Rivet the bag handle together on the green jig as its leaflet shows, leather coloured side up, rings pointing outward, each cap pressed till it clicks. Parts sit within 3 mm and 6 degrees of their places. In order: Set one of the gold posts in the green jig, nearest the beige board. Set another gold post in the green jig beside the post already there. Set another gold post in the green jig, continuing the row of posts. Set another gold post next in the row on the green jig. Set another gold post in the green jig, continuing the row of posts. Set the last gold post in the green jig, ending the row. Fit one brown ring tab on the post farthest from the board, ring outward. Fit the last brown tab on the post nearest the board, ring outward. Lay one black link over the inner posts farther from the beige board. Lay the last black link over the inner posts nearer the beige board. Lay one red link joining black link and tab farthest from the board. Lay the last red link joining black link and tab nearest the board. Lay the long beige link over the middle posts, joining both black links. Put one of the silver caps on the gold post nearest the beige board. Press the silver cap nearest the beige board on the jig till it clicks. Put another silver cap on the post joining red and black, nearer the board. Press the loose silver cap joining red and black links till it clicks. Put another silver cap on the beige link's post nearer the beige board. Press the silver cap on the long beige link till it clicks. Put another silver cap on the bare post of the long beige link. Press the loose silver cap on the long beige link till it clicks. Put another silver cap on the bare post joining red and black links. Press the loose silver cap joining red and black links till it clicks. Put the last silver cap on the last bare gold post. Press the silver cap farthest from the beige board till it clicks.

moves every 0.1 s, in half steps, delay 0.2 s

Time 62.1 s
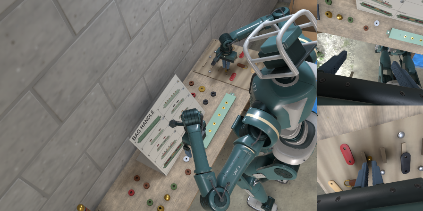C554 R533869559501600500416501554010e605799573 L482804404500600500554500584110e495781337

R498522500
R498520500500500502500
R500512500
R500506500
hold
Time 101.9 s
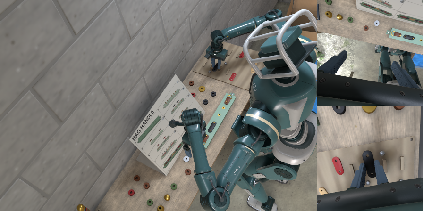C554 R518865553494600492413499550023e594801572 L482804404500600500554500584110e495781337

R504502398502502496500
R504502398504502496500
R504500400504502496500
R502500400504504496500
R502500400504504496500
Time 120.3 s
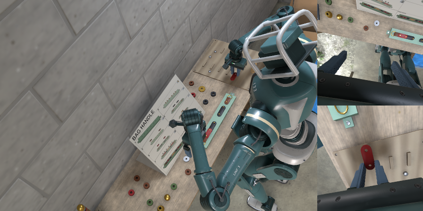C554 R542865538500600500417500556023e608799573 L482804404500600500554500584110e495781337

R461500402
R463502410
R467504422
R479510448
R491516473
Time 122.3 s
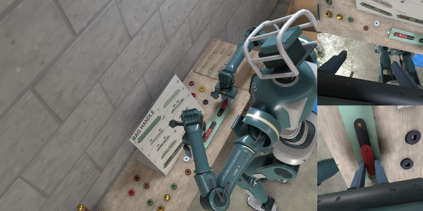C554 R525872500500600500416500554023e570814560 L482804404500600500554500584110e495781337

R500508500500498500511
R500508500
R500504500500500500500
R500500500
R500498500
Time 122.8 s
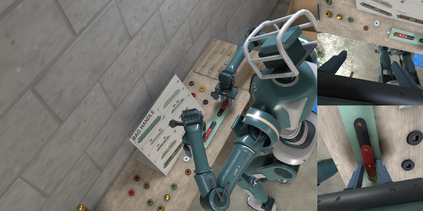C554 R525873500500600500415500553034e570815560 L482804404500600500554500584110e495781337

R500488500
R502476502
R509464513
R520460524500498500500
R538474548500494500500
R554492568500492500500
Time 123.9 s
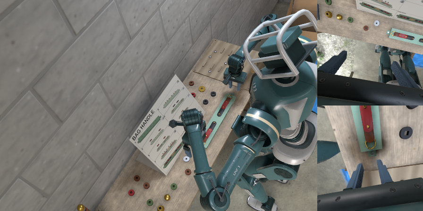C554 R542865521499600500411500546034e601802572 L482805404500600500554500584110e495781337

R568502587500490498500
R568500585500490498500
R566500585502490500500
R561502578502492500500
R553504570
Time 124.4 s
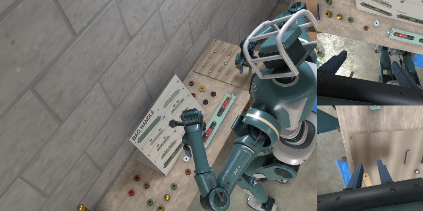C554 R561865544500600499407500538034e632790568 L482804404500600500554500584110e496781337

R536510546500498500500
R518514524
R507510509
R502504502
hold
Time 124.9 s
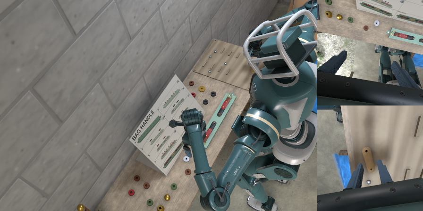C554 R571867557500600500406500535034e641785564 L482804404500600500554500584110e496781337

hold
R500510500
R502522500
R504532500
R502536500
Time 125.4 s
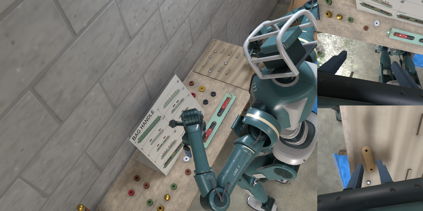C554 R572870558500600500406500534034e641785564 L482804404500600500554500584110e495781337

R500528500
R500516500
R500506500
hold
R500502500500500500466
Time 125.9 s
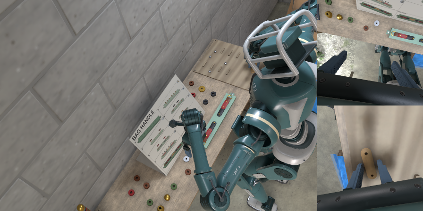C554 R572875558500600500406500535034e639787565 L482804404500600500554500584110e495781337

hold
hold
hold
hold
hold
R500492500
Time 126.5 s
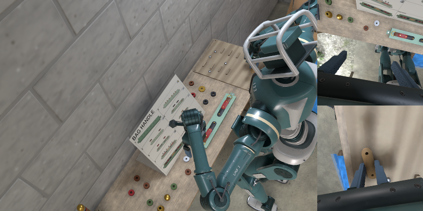C554 R572875558500600500406500535023e639787565 L482804404500600500554500584110e495781337

R500478498
R496458496
R491448489
R481462472500502500500
R464480452498504500500
R450492435498506500500
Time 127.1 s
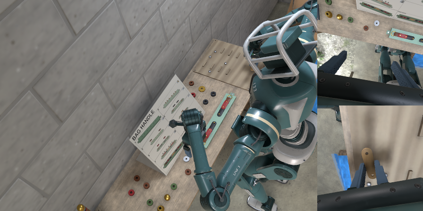C554 R571866556500600500406500535022e640786565 L482804404500600500554500584110e495781337

R441498422500506500500e419538530
R438500418500506500500e403540529
R438498420500508500500
R438500418500508500500
R440500418500506500500
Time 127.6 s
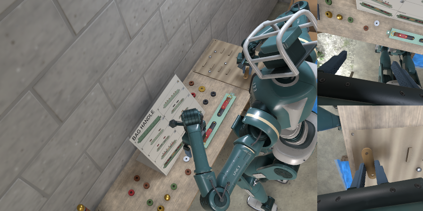C554 R556865537500600500408500540022e617796572 L482805404500600500554500584110e495781337

R438500418498508500500
R438500420498508500500
R438500420500508500500
R438500418500508500500
R438500418500506500500
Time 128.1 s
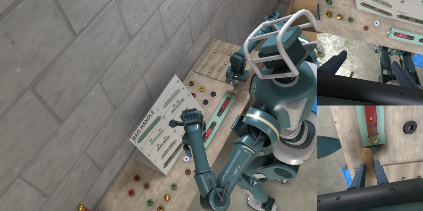C554 R538865514500600500412500547022e586807569 L482804404500600500554500584110e495781337

R438500418500506500500
R438500418500506502500
R440500418500506502500
R445502426498506502500
R452504437
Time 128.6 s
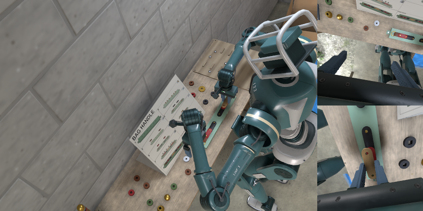C554 R521865492500600500415500552022e559814553 L482804404500600500554500584110e495781337

R468510459
R484516478500500500500
R495512493
hold
hold
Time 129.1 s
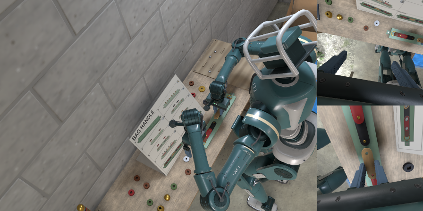C554 R512867480500600500416500554022e550816544 L482804404500600500554500584110e495781337

R495502493
R489504485
R488510481
R488516481
R493514487
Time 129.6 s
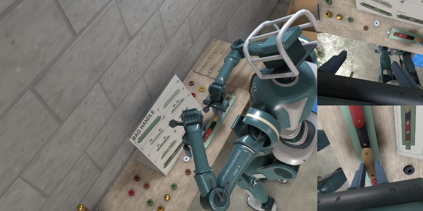C554 R511868478500600500416500554022e549816543 L482804404500600500554500584110e495781337

R498510496
R500508500
R500506500
R500504500
hold
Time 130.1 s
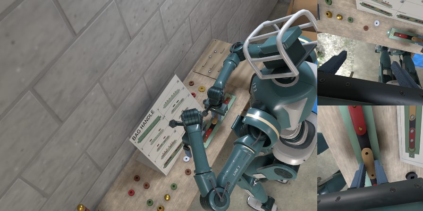C554 R509871475500600500416500554022e548818540 L482804404500600500554500584110e495781337

hold
hold
R500504500
R500508500500500500511
hold
R500502500
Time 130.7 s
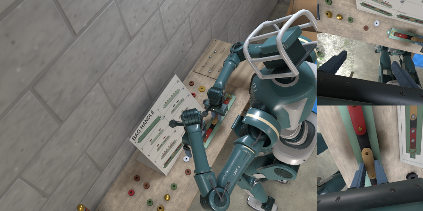C554 R509872475500600500416500554023e548818540 L482804404500600500554500584110e495781337

hold
hold
R500490500
R500478502500498500491
R499466510
R500462524
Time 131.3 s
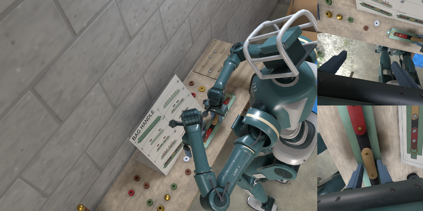C554 R509872475500600500416500554033e548818540 L482804404500600500554500584110e495781337

R499472548
R499486570
R497496588
R497500596
R498500602
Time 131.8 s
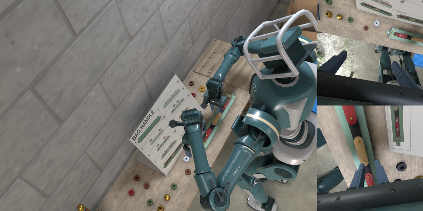C554 R509865488500600500416500554024e554812550 L482804404500600500554500584110e495781337

R498500602
R498500602
R498500600
R496500600502502500500
R498500600
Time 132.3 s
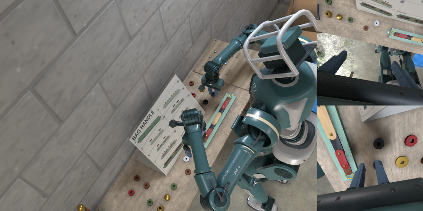C554 R509865513500600500415500553024e566808561 L482804404500600500554500584110e495781337

R498500600
R496500600
R496500600
R499500596500500502500
R498504582
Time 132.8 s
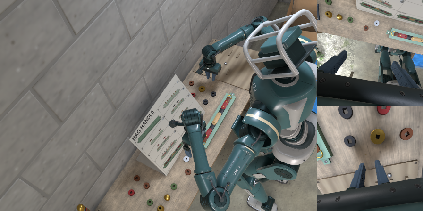C554 R508865543500600500416500554024e579804568 L482804404500600500554500584110e495781337

R498510564
R498518536
R501522514
R500514504
R500504500
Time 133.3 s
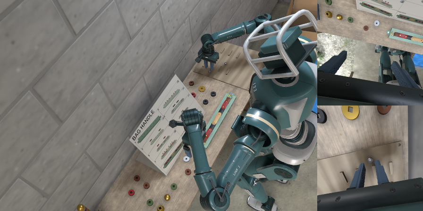C554 R508867560500600500416500554024e582803569 L482804404500600500554500584110e495781337

hold
hold
R500510500
R500520500
R500528500
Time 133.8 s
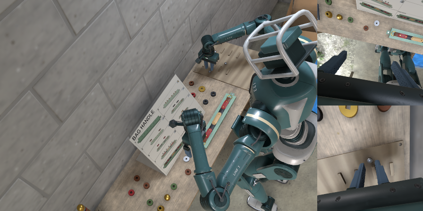C554 R508869561500600500416500554024e582804569 L482804404500600500554500584110e495781337

R500530500
R498522500
R500512500
hold
R500502500
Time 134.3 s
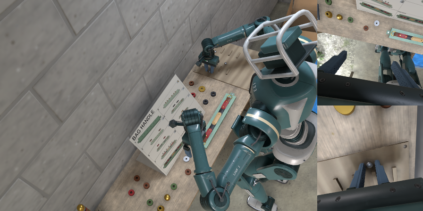C554 R508875561500600500416500554024e581806568 L482804404500600500554500584110e495781337

R500502500500500500475
hold
hold
hold
hold
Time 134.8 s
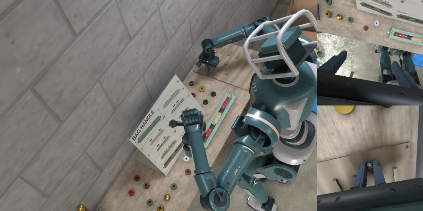C554 R508876560500600500416500554014e581806568 L482804404500600500554500584110e495781337

hold
R500492500
R500478500
R500458496
R505448490
R511458473
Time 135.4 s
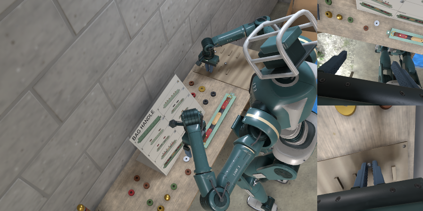C554 R508871560500600500416500554013e582805569 L482804404500600500554500584110e495781337

R517476449
R525490428
R530498415
R531502407500500498500
R534502403e488506495
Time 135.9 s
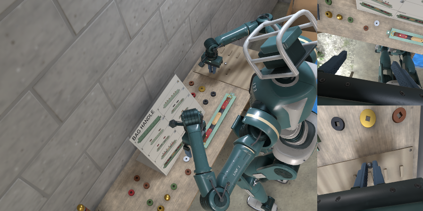C554 R512865547499600500416499554013e584803570 L482804404500600500554500584110e495781337

R533502405
R531500407
R531500405
R531500407
R530506419
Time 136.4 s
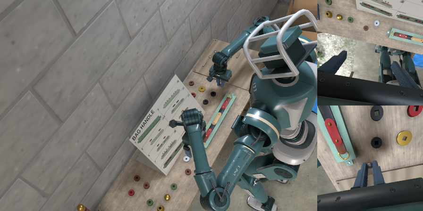C554 R522865519500600501416499554013e579807567 L482804404500600500554500584110e495781337

R525510434
R514514457
R506518478
hold
R500504500
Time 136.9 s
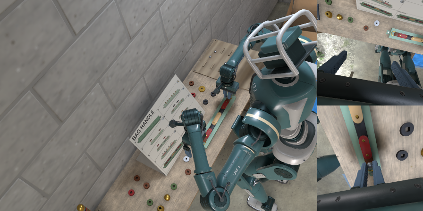C554 R527868503500600500416500554013e573812562 L482804404500600500554500584110e495781337

hold
hold
R495502493
R491504487
R491508485
R493510487
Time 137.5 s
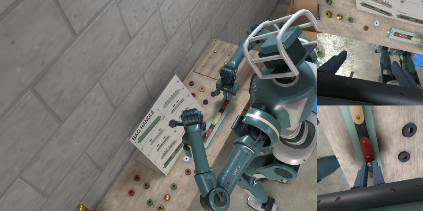C554 R526868502500600500416500554013e572813561 L482804404500600500554500584110e495781337

R495510493
R498510498
R500508500
R500506500
hold
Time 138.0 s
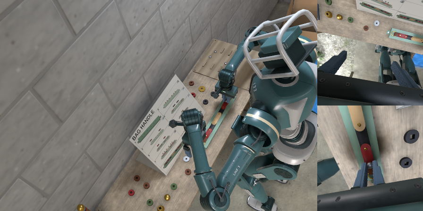C554 R525871500500600500416500554013e570815560 L482804404500600500554500584110e495781337

R500502500
hold
hold
R500502500500500500510
R500502500500500500507
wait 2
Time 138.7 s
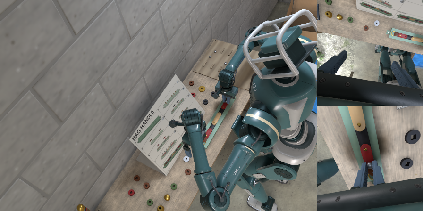C554 R525871500500600500416500554016e570815560 L482804404500600500554500584110e495781337

R500496500
R500490500
R500486500
R500486500
R500488500
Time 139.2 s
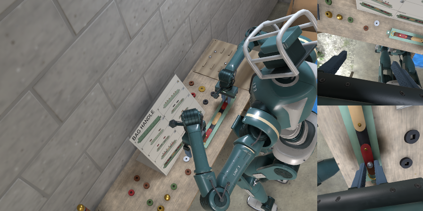C554 R525870500500600500416500554020e570814560 L482804404500600500554500584110e495781337

hold
hold
R500500500500500500480
hold
hold
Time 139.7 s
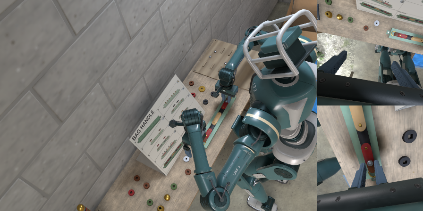C554 R525868500500600500416499554018e570814560 L482804404500600500554500584110e495781337

hold
R500502500
R500506500
R500512500
R500516500
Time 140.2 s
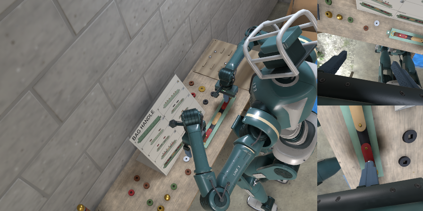C554 R525869500500600500416499554000e570814560 L482804404500600500554500584110e495781337

R500520500
R500528500
R500534502
R500534502
hold
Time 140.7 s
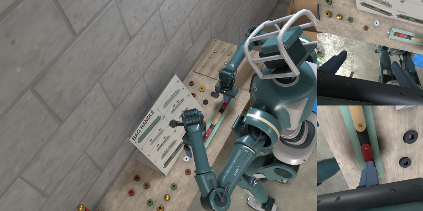C554 R525870500499600500416499554000e570814560 L482804404500600500554500584110e496781337

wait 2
R500516502
R500500502500500498525
R502488504
R501480508
R503478526
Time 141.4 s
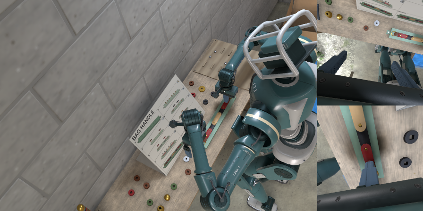C554 R525869500500600500416500554000e570814560 L482805404500600500554500584110e495781337

R505480553
R509488577
R509496593
R510500603
R510500605
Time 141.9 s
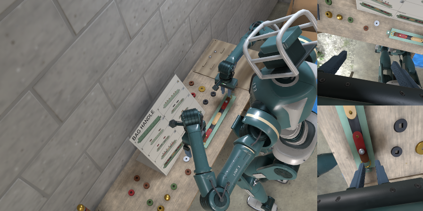C554 R527865513500600500416500554025e582808567 L482804404500600500554500584110e495781337

R510500605
R512500604
R512500606
R510500603
R510502603
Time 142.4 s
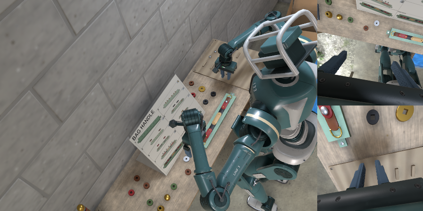C554 R529865539500600500416500554025e597802572 L482804404500600500554500584110e495781337

R510502601
R508504587500502502500
R505510569
R504518541500500500500
R502522516
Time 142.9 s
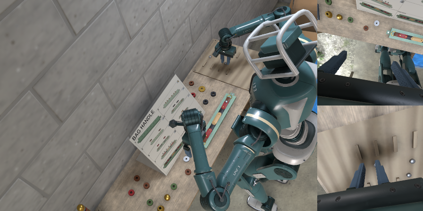C554 R533865569500600500416500554025e607798573 L482804404500600500554500584110e495781337

R502516504
hold
hold
hold
hold
R500510500
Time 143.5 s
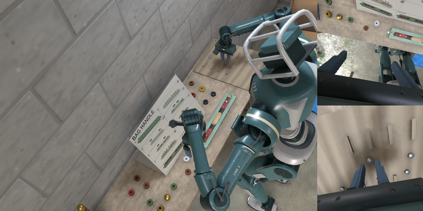C554 R533869572500600500416500554025e607799573 L482804404500600500554500584110e495781337

R498520500
R498528500e494504499
R500528500e494502499
R500520500
R500514500
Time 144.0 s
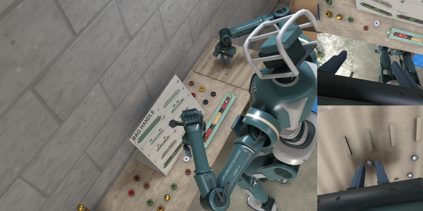C554 R533874572500600500416500554025e606800572 L482804404500600500554500584110e495781337

hold
hold
R500502500500500500475
hold
hold
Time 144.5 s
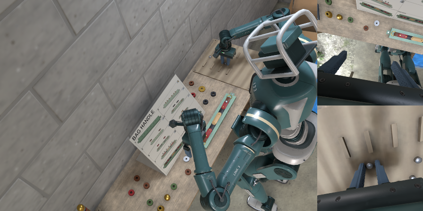C554 R533876572500600500416500554023e606801572 L482804404500600500554500584110e496781337

hold
hold
hold
R500490500
R500476500
R498456496
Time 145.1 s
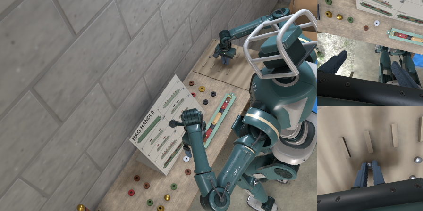C554 R533876572500600500416500554013e605801572 L482804404500600500554500584110e496781337

R498448484
R496460461
R492480437
R488492414
R487498402
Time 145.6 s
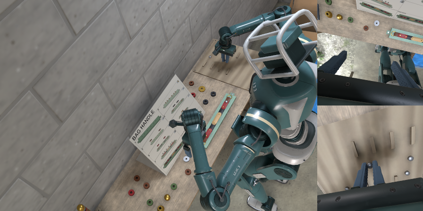C554 R532865564500600500416500554013e606798573 L482804404500600500554500584110e496781337

R488502394
R486502394
R486502394
R486500394e435516488
R486500396500500498500e427518483
